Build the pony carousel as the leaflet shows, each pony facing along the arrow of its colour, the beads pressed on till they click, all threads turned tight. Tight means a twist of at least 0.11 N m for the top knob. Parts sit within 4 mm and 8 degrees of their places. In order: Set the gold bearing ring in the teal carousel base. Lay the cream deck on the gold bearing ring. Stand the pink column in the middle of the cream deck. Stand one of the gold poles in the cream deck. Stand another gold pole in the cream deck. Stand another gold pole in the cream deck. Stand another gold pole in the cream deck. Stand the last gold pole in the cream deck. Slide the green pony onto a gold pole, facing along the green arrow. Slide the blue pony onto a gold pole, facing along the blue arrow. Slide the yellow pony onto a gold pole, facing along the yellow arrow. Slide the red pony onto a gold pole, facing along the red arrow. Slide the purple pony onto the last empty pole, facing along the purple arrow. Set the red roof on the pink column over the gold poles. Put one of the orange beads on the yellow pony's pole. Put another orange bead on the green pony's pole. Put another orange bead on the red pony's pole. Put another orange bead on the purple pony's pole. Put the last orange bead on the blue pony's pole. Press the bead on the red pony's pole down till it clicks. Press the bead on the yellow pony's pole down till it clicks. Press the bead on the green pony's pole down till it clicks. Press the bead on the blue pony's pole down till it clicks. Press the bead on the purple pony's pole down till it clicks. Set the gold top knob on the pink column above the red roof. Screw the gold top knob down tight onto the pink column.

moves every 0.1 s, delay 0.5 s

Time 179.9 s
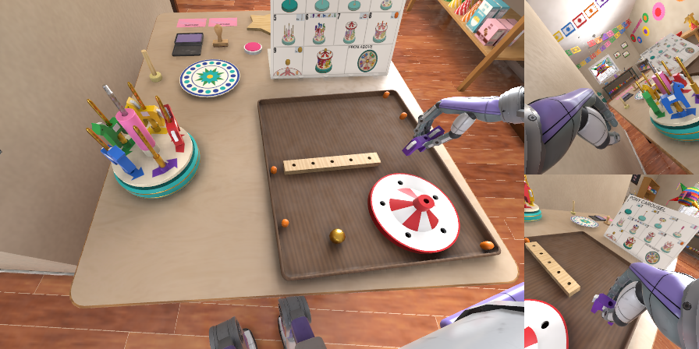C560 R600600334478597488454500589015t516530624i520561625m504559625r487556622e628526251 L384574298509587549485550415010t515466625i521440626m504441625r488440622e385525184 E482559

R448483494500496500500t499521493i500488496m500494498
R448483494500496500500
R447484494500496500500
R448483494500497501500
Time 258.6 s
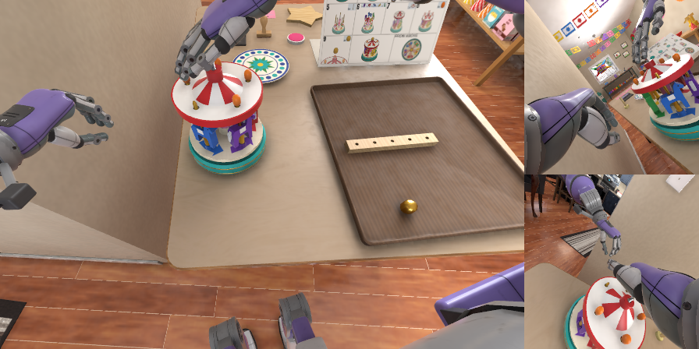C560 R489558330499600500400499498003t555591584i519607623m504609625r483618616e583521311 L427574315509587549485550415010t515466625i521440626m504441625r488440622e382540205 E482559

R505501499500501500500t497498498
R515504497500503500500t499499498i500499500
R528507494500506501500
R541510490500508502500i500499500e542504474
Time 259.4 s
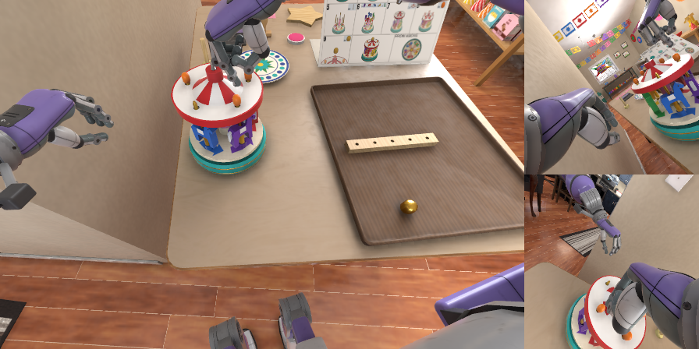C560 R493559329499600500400499501000t521544581i517549625m507544574r490540566e589522308 L427574315509587549485550415010t515466625i521440626m504441625r488440622e382540205 E482559

R555515487500511502500
R554513487500510502500
R555514487500511502500
R555514487500511502500
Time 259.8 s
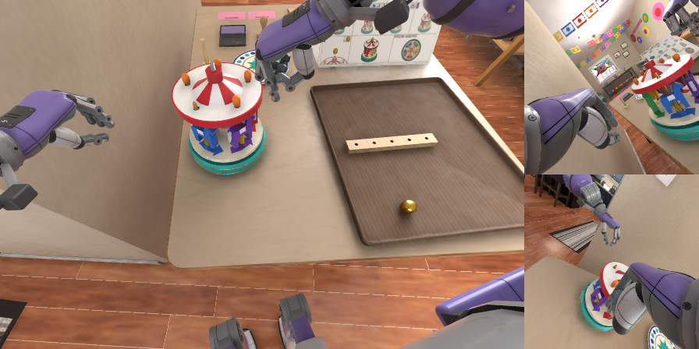C560 R513565325496600501401495515000t521544580i517548625m507544574r490540566e609525291 L427574315509587549485550415010t515466625i521440626m504441625r488440622e382540205 E482559

R554515487501511502500e514499439
R555515487501511502500e509499439
R553514487501511502500e504501443
R555514487501511502500e500501445
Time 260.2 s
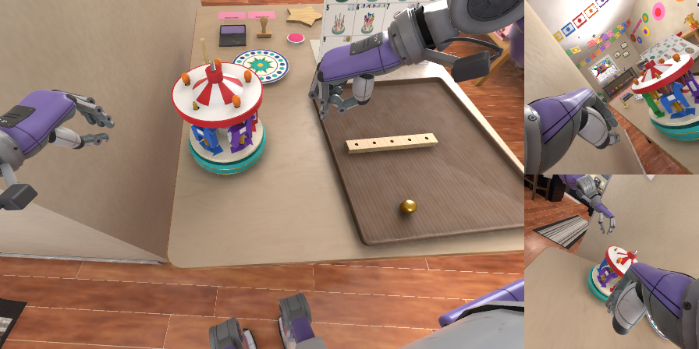C560 R536571320492600503405491531000t521544580i517548625m507544574r490540566e624525266 L427574315509587549485550415010t515466625i521440626m504441625r488440622e382540205 E482559

R554514487501511502500e496503453
R554515487501511501500e494505456
R554514487501511501500e492509463
R554514487501511502500
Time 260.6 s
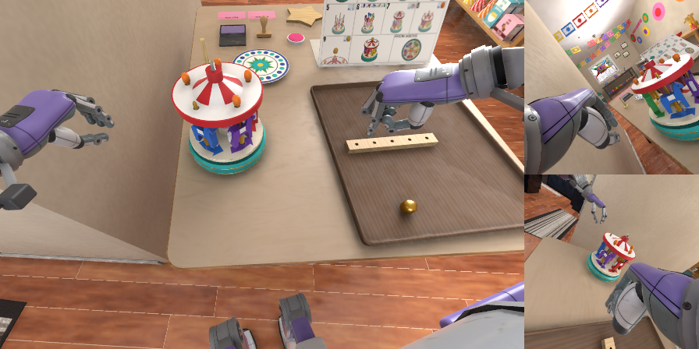C560 R559577315489599506412488545000t521544580i517548625m507544574r490540566e629524241 L427574315509587549485550415010t515466625i521440626m504441625r488440622e382540205 E482559

R555514487501512502500
R554515487501511501500
R554515487501511501500
R554514487502511501500
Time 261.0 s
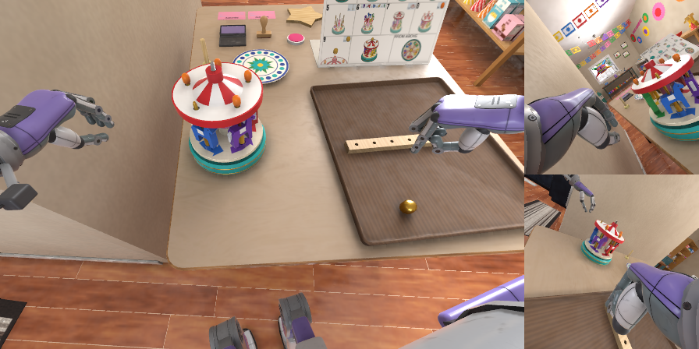C560 R581583310487599510421484559000t521544580i517548625m507544574r490540566e626527222 L427574315509587549485550415010t515466625i521440626m504441625r488440622e382540205 E482559

R555515486502512501500
R554514487502511501500
R554515487502511501500
R554514487502511501500
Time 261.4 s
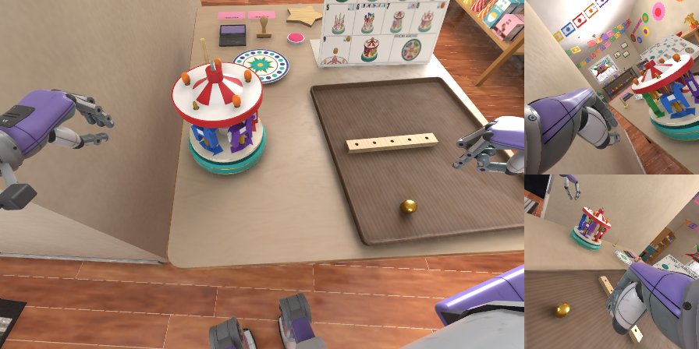C560 R604589305486598514431480570000t521544580i517548625m507544574r490540566e623532211 L427574315509587549485550415010t515466625i521440626m504441625r488440622e382540205 E482559

R554515487502512501500
R553514487502512501500
R553514487502511500500
R550513488501510500500
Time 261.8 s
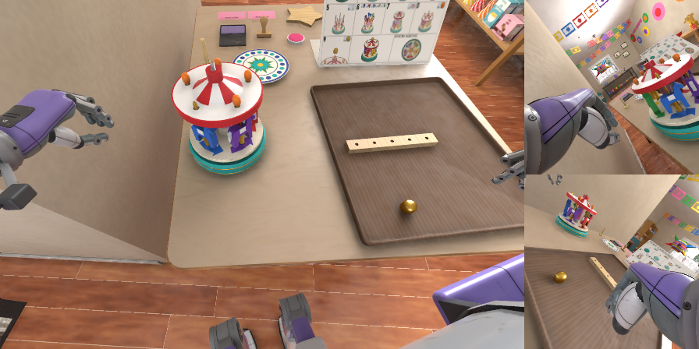C560 R627594300487597519444476580000t521544580i517548625m507544574r490540566e621538208 L427574315509587549485550415010t515466625i521440626m504441625r488440622e382540205 E482559

R542514490501509500500
R528516494501506500500
R515514497500503499500
R506508500500502499500
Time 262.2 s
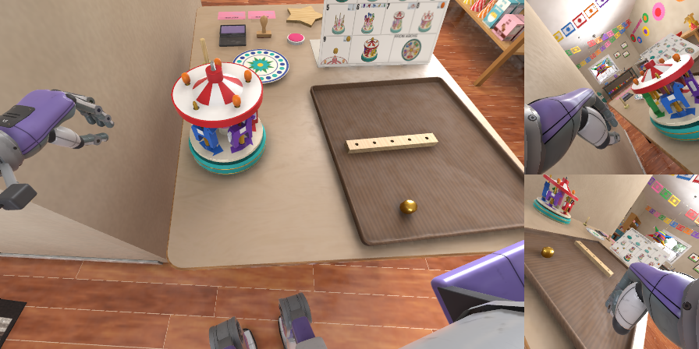C560 R649600295488596525459472587000t521544580i517548625m507544574r490540566e621545212 L427574315509587549485550415010t515466625i521440626m504441625r488440622e382540205 E482559

hold
hold
R500500500
R498500499
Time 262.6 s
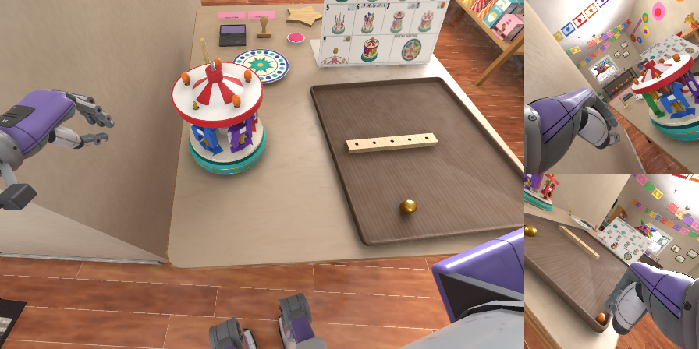C560 R665607291490595528468470590000t521544580i517548625m507544574r490540566e622549219 L427574315509587549485550415010t515466625i521440626m504441625r488440622e382540205 E482559

R492501497
R488503495
R489506494
R492508496
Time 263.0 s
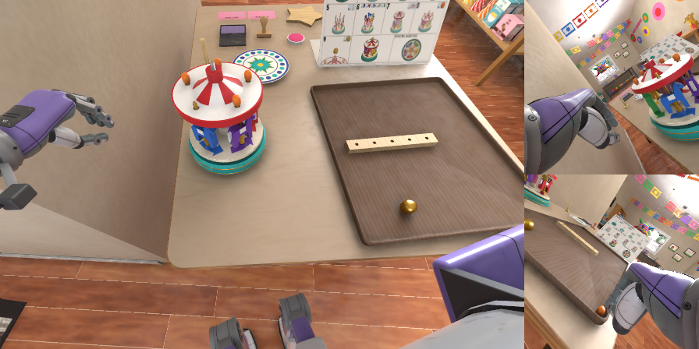C560 R666608292491596528469470591000t521544580i517548625m507544574r490540566e622550219 L427574315509587549485550415010t515466625i521440626m504441625r488440622e382540205 E482559

R495509498
R498509499
R500509500
R501508501
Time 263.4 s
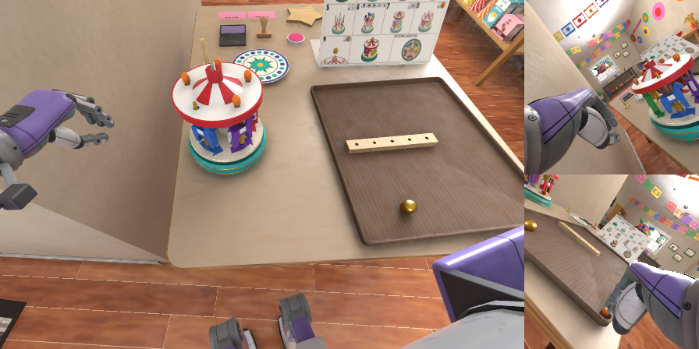C560 R662609290491596528469471591000t521544580i517548625m507544574r490540566e620550215 L427574315509587549485550415010t515466625i521440626m504441625r488440622e382540205 E482559

R502505501
R504503500
R505501500
R505501501
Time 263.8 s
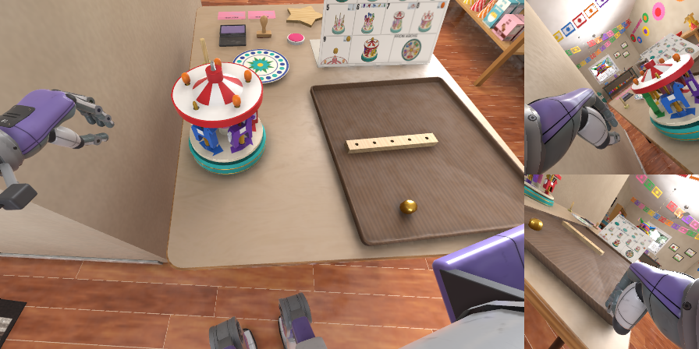C560 R661612289491596528469471591000t521544580i517548625m507544574r490540566e619553214 L427574315509587549485550415010t515466625i521440626m504441625r488440622e382540205 E482559

R505500502
R504500502
R501500503
R499500505
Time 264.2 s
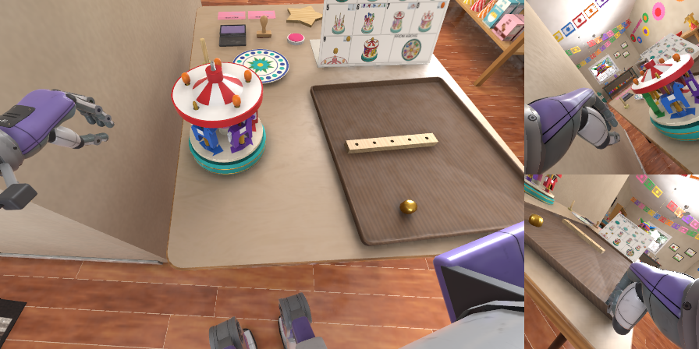C560 R662615289491596528469470591000t521544580i517548625m507544574r490540566e620554217 L427574315509587549485550415010t515466625i521440626m504441625r488440622e382540205 E482559

R499500506
R499500506i500501500
R499500506
R499500506
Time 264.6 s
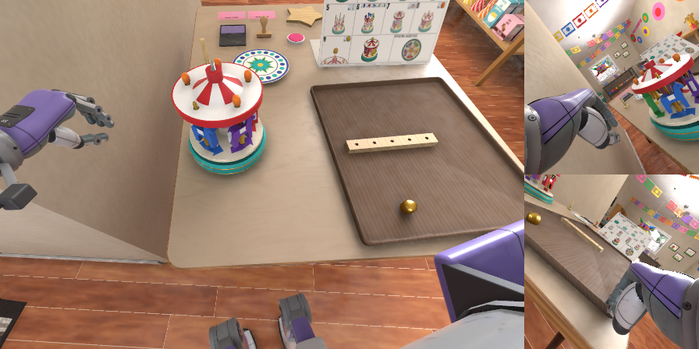C560 R663615290491596528469470591000t521544580i517547624m507544574r490540566e620554219 L427574315509587549485550415010t515466625i521440626m504441625r488440622e382540205 E482559

R499500506
R499500505
R500500505i499503501
R499500504i499502501
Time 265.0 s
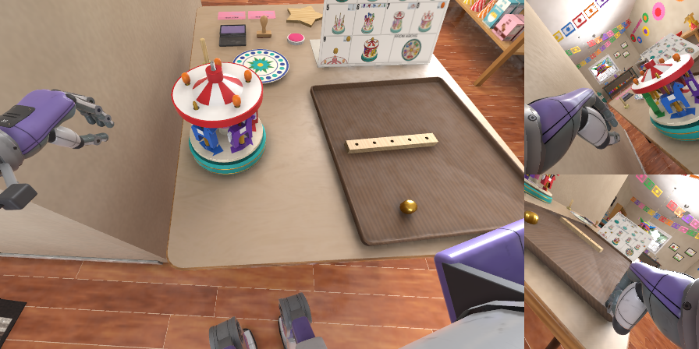C560 R663615292491596528469471591000t521544580i517546624m507544574r490540566e620554220 L427574315509587549485550415010t515466625i521440626m504441625r488440622e382540205 E482559

R497500502
R495499500
R497494499
R499490499
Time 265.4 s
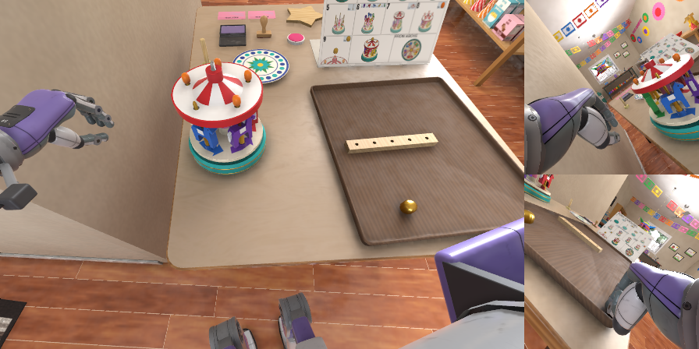C560 R662615295491596528469470591000t521544580i518546624m507544574r490540566e621554221 L427574315509587549485550415010t515466625i521440626m504441625r488440622e382540205 E482559

R500487500e503489496
R502488501e504489499
R507490501e504494505
R512493501
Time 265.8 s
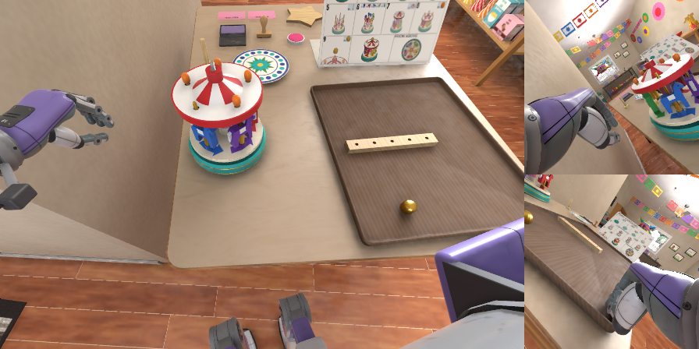C560 R661614295491596528469471591000t521544580i517548625m507544574r490540566e621554219 L427574315509587549485550415010t515466625i521440626m504441625r488440622e382540205 E482559

R515494502
R513495502
hold
hold
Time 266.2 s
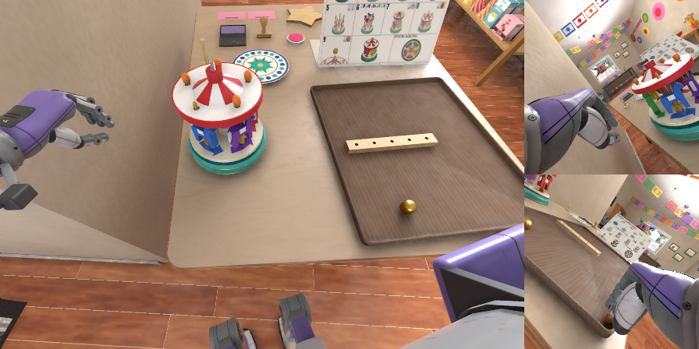C560 R662609296491596528469471591000t521544580i517548625m507544574r490540566e622550219 L427574315509587549485550415010t515466625i521440626m504441625r488440622e382540205 E482559

R500500500
hold
Rt500500501i500502500
Rt499500512i498513503
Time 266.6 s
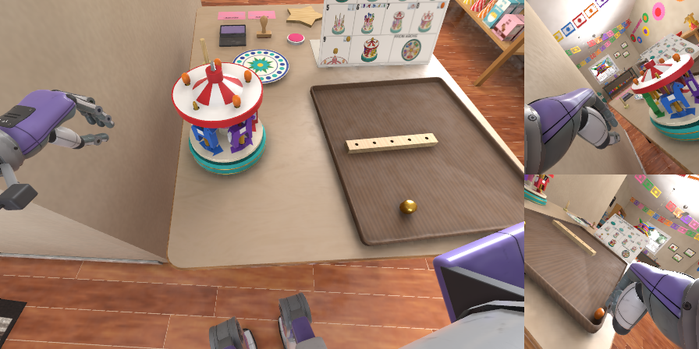C560 R667607296491596528469470590000t521544580i517548625m507544574r490540566e623550224 L427574315509587549485550415010t515466625i521440626m504441625r488440622e382540205 E482559

Rt497486535i497534504
Rt495458542i498546501
Rt495447528i500542496
Rt497462508
Rt499482498
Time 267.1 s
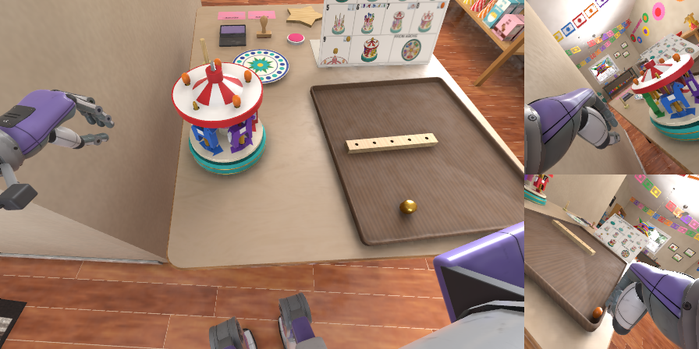C560 R667607296491596528469471591000t521545584i517552625m507544574r490540566e623550224 L427574315509587549485550415010t515466625i521440626m504441625r488440622e382540205 E482559

Rt499493498
Rt500496499
R500500500499500500500t500506501i500496502
R499498500497502499500t500512501i500490502
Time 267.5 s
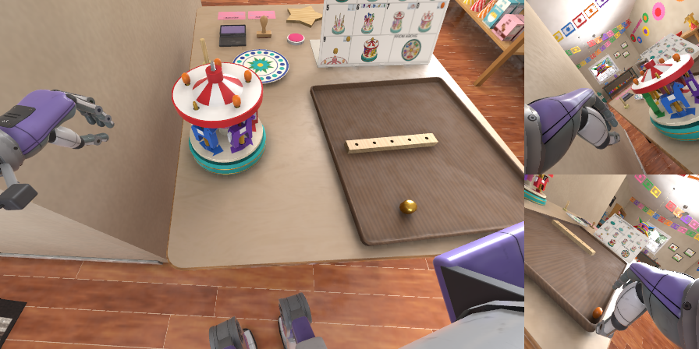C560 R667607296491596528469471591064t515495625i515603625m507544574r490540566e623550224 L427574315509587549485550415010t515466625i521440626m504441625r488440622e382540205 E482559

R498497500494505498500t500511501i500488501
R498497500492508498500t500511500i500487500
R497498500491509498500t500511500i500489500
R497499501490509498500t500510500i500489500
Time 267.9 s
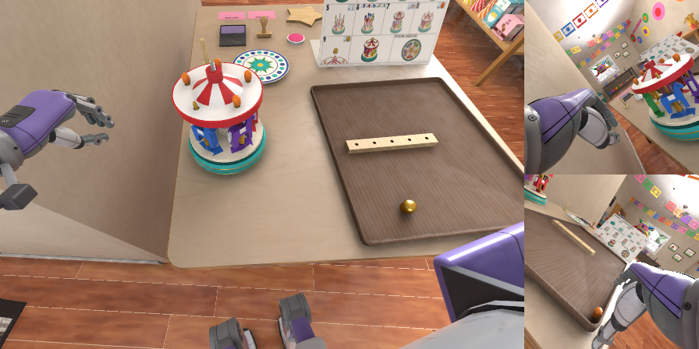C560 R667607296491596528469471591069t515490624i515604624m507544574r490540566e623549224 L427574315509587549485550415010t515466625i521440626m504441625r488440622e382540205 E482559

R497499501489510498500t500510500i500488500
R498500501489509498500t500509500i500489500
R498501500491508499500t500509500i500495500
R499505500494506500500t500508500i500495500
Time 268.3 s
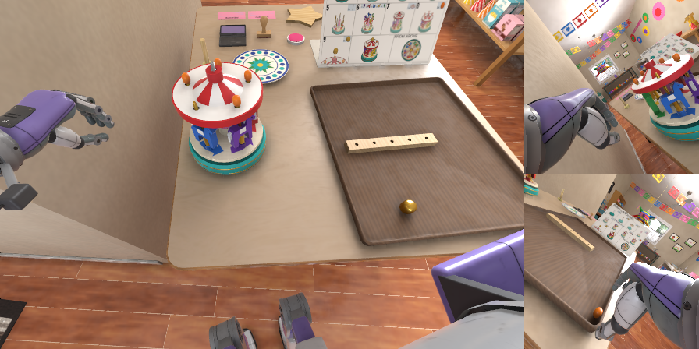C560 R666606296496598518478482596045t515506625i515587625m507544574r490540566e623544219 L427574315509587549485550415010t515466625i521440626m504441625r488440622e382540205 E482559

R499507500497503500500t500501499i500494499r500500499
Rt500500499i500498500r500499500
Rt500501500i500499500r500499500
Rt500507499i500495499m500500499r500500499
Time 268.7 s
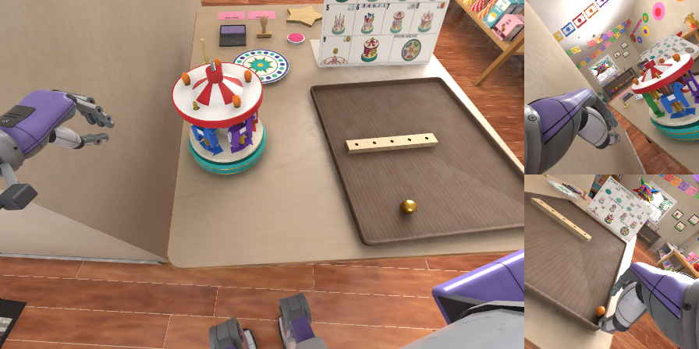C560 R665606295500600503490497599027t515518625i515574626m507544574r490540566e625535218 L427574315509587549485550415010t515466625i521440626m504441625r488440622e382540205 E482559

Rt500502500i500499500m499500500r500501500
R500502500t500502500i500497500
R500506500499500500500t500501501m500500501r500500501
R500509501t500503500i500496500
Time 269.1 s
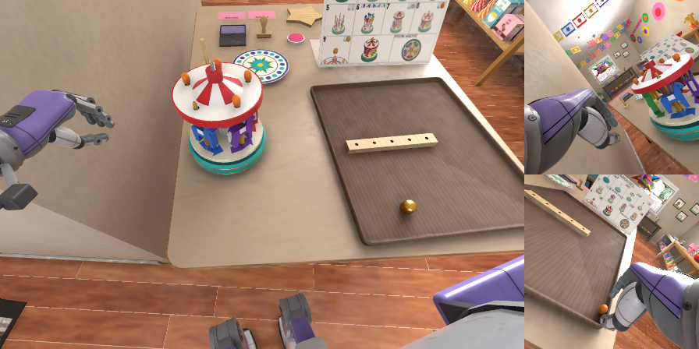C560 R665608295500600501493499600022t515521624i515571625m507544574r490540566e625534219 L427574315509587549485550415010t515466625i521440626m504441625r488440622e382540205 E482559

R500510501t500504500i500496500
R500510500t500505500i500496500
R500507500i500496500
R500504500t500504500i500496500
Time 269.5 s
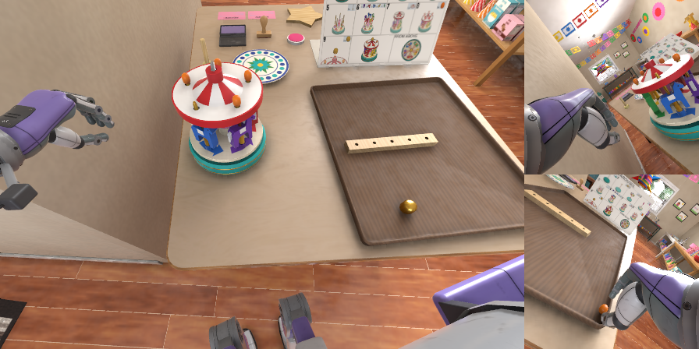C560 R665609295500600500493500600017t515524624i515568625m506544574r490540566e625535219 L427574315509587549485550415010t515466625i521440626m504441625r488440622e382540205 E482559

R500502500t500504500i500496500
Rt500504500i500495500
Rt500504500i501495500
Rt500503499i501497499
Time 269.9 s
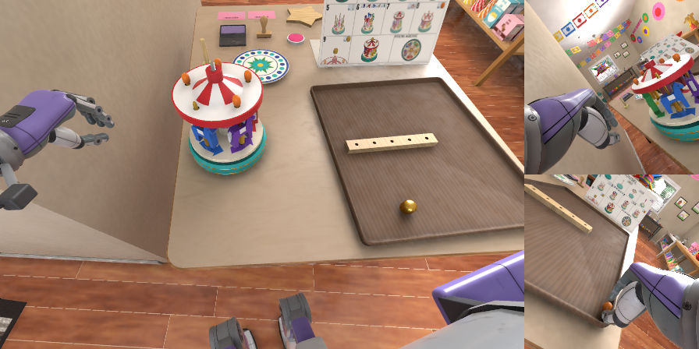C560 R665613296500600500493500600009t515529624i516563625m506544574r490540566e625537221 L427574315509587549485550415010t515466625i521440626m504441625r488440622e382540205 E482559

Rt500507497i501493497m500500498r500500497
Rt501510496i501491496m500500497
Rt501510497m500500497r500500497
Rm500500497r500500497
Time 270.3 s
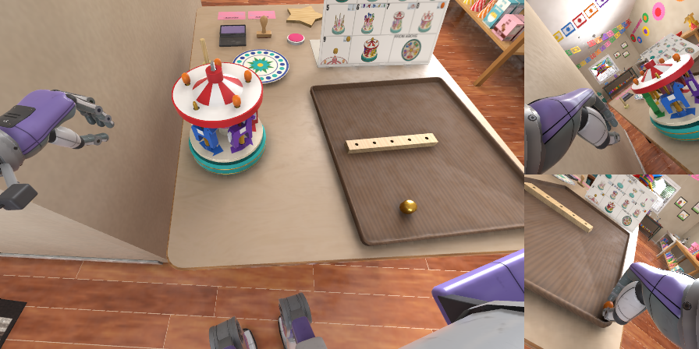C560 R665613296500600500493500600005t515532625i516559626m506544574r490540566e625537221 L427574315509587549485550415010t515466625i521440626m504441625r488440622e382540205 E482559

Rm500500497r500500497
R500499500m500500497r500500497
R500497500
R500494500m500500497r500501497
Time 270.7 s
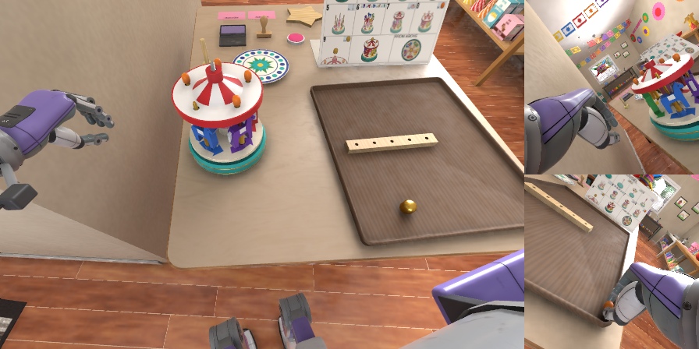C560 R665613295500600500493500600003t515533624i516559625m506544572r490540563e625537221 L427574315509587549485550415010t515466625i521440626m504441625r488440622e382540205 E482559

R500492500
R500491500
R500490500m500500497r500501498
R500491500
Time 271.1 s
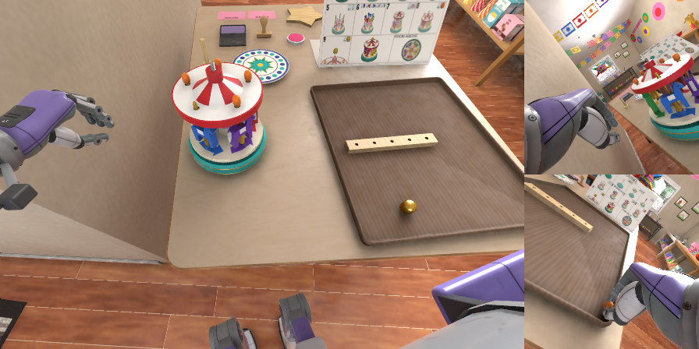C560 R665613295500600500493500600003t515533624i516559625m507544568r490540560e625537220 L427574315509587549485550415010t515466625i521440626m504441625r488440622e382540205 E482559

hold
hold
R500500500
hold
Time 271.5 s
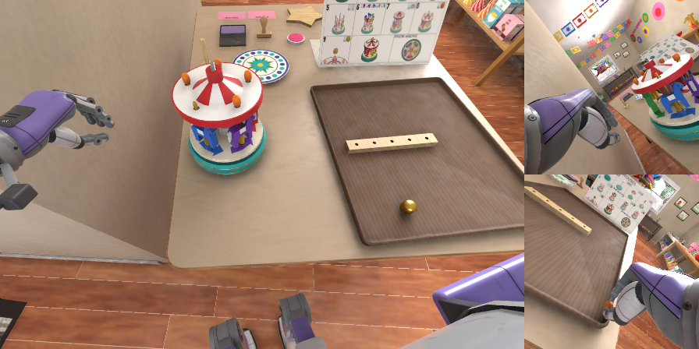C560 R665609295500600500493500600003t515533624i516559625m507544566r490541557e625535220 L427574315509587549485550415010t515466625i521440626m504441625r488440622e382540205 E482559

R496499502
R486496506500498500500
R474492511500496500500e500485496 Le500500500
R463489516500494500500
R454487519500493500500
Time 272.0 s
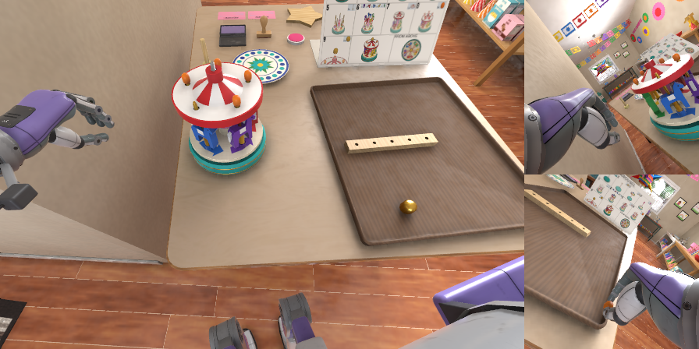C560 R665608295500600500493500600003t515533624i516559625m507544564r490542556e625534219 L427574315509587549485550415010t515466625i521440626m504441625r488440622e382540205 E482559

R450486520500493500500
R449485520500492500500
R449485520501492501500
R449485519501492501500
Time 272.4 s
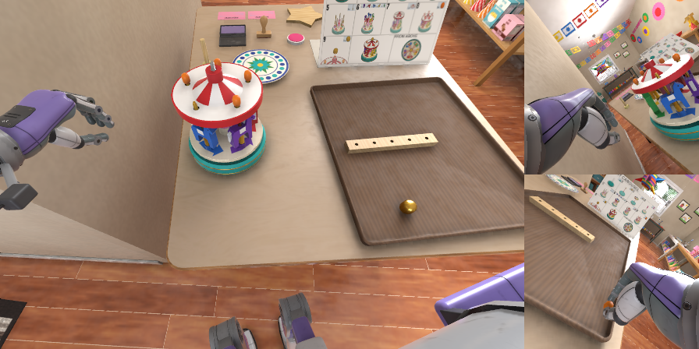C560 R655605300500600500488500599003t515533624i516559625m507544564r490542556e625529218 L427574315509587549485550415010t515466625i521440626m504441625r488440622e382540205 E482559

R448485518500492501500
R447485517500492500500
R447485516500492500500
R448485515500492501500
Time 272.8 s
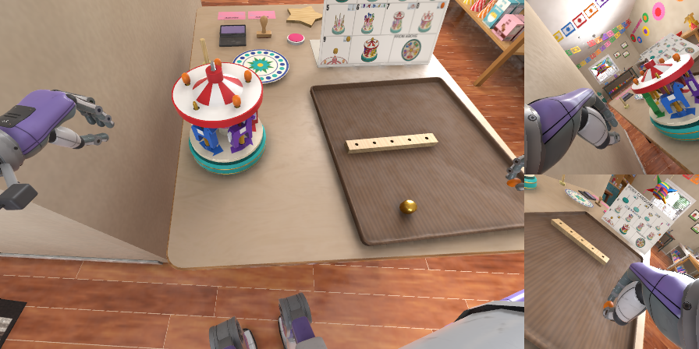C560 R634599308501600500477500597003t515533624i516559625m507544564r490542556e626520220 L427574315509587549485550415010t515466625i521440626m504441625r488440622e382540205 E482559

R447485515500492501500
R447485514500492501500e501496523
R446486513500492500500e502502523
R445485513500492500500
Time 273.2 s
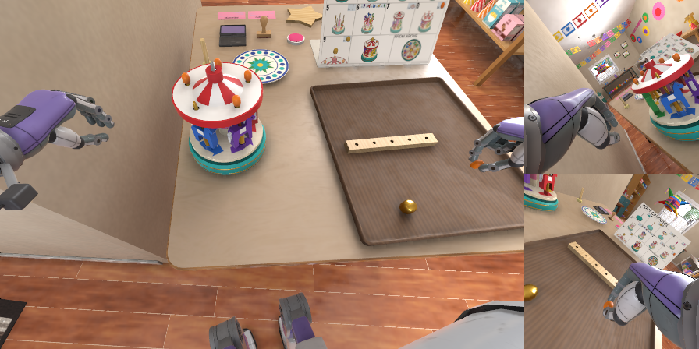C560 R612593314501600500466500594003t515533624i516559625m507544564r490542556e626511226 L427574315509587549485550415010t515466625i521440626m504441625r488440622e382540205 E482559

R445484512500492501500
R446485511500492501500
R445485510500492501500
R445485510501492500500
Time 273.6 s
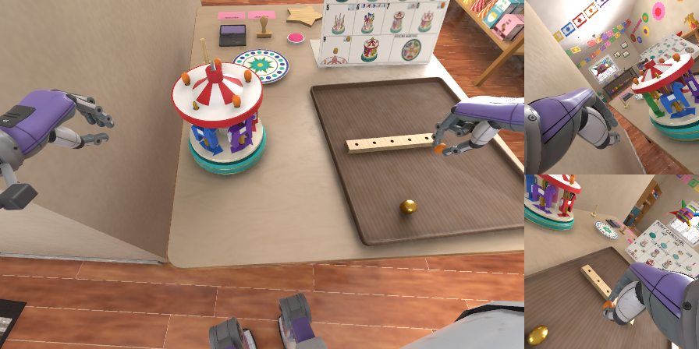C560 R590586320500600500455501590003t515533624i516559625m507544564r490542556e627508236 L427574315509587549485550415010t515466625i521440626m504441625r488440622e382540205 E482559

R446485509501492500500
R446485508500492500500
R444484507500492501500
R445485506500492500500
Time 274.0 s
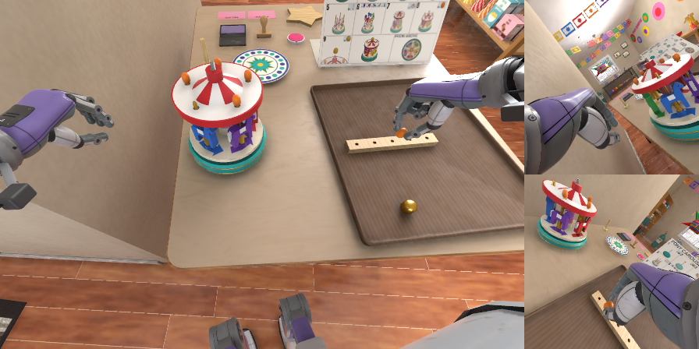C560 R567580324500600499445500584003t515533624i516559625m507544564r490542556e627513249 L427574315509587549485550415010t515466625i521440626m504441625r488440622e382540205 E482559

R445485505500492500500e473524554
R444485505500492500500
R445485504500492500500
R444485503500492500500
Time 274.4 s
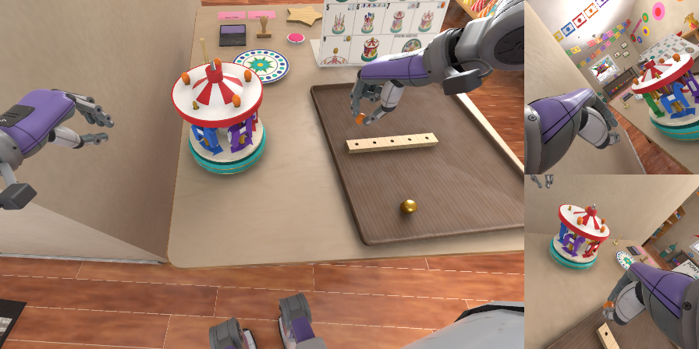C560 R544573327500600500436500577003t515533624i516559625m507544564r490542556e623523268 L427574315509587549485550415010t515466625i521440626m504441625r488440622e382540205 E482559

R446485502501492500500
R444485501501492501500e452503539
R444487500500492501500
R444488500500492500500
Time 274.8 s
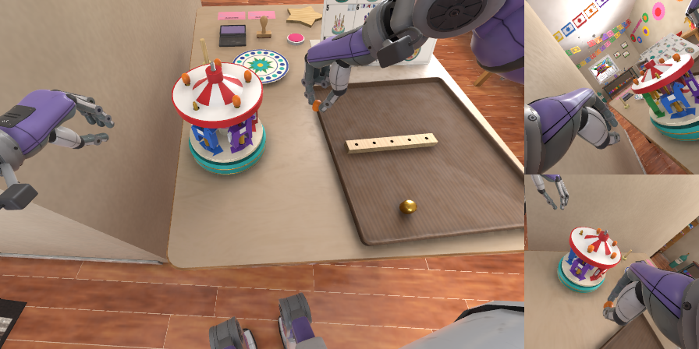C560 R521567329500600499428501569003t515533624i516559625m507544564r490542556e609533290 L427574315509587549485550415010t515466625i521440626m504441625r488440622e382540205 E482559

R443491499500492500500
R445494499500492500500
R450497498500493501500
R458501498501494501500e463498509
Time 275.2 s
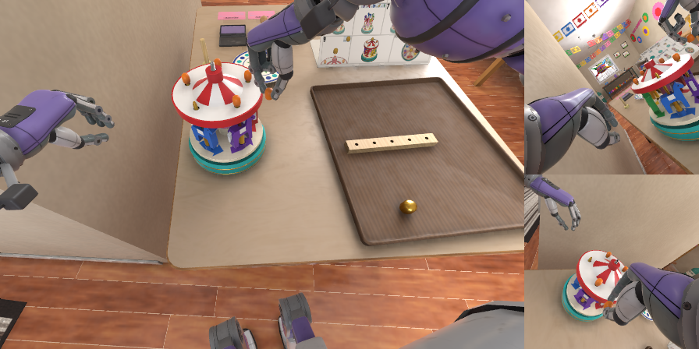C560 R498561329500600500420500561003t515533624i516559625m507544564r490542556e589535307 L427574315509587549485550415010t515466625i521440626m504441625r488440622e382540205 E482559

R475510498
R491514499
R499511500500499501500
R500503500
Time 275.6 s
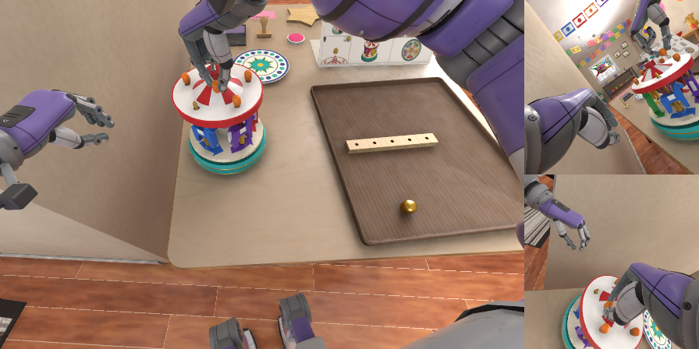C560 R475558328501600499414501551003t515533624i516559625m507544564r490542556e567535315 L427574315509587549485550415010t515466625i521440626m504441625r488440622e382540205 E482559

R500500500500500500500
hold
hold
R500503500
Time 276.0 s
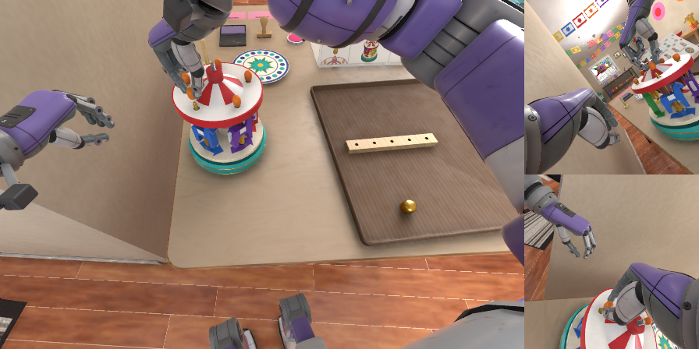C560 R469563328500600500412500548003t515533624i516559625m507544564r490542556e562537316 L427574315509587549485550415010t515466625i521440626m504441625r488440622e382540205 E482559

R499505501
R499506501
R499504500
R500504500
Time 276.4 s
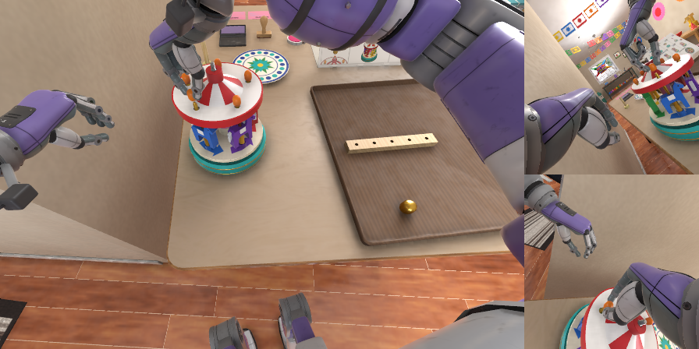C560 R469563328500600500412500548003t515533624i516559625m507544564r490542556e562537316 L427574315509587549485550415010t515466625i521440626m504441625r488440622e382540205 E482559

R500505500
R500507500
R500507500
hold
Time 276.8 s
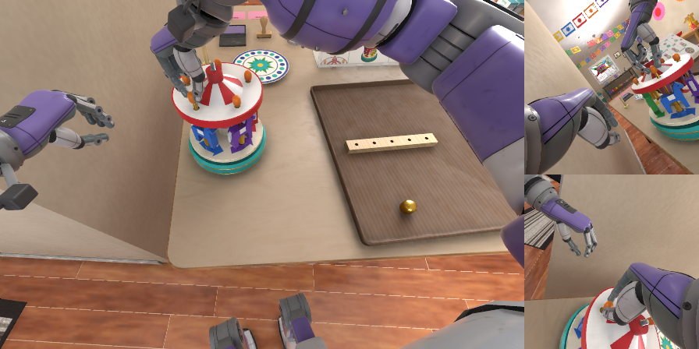C560 R468565328500600500412500548003t515533624i516559625m507544564r490542556e562538316 L427574315509587549485550415010t515466625i521440626m504441625r488440622e382540205 E482559

Rt502509498m500501499r500501500
R500500500
hold
Rt501507498i501493498
